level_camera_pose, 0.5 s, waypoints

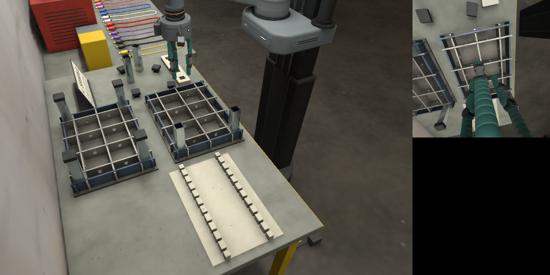R -97 597 966, 1 100 0, 55 -1 83, 49. Base. Camera 783, 0 70 72, 100 0 0
R476649492501600500555499583049 B500500500

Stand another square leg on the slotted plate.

R438649523500600501554499584049
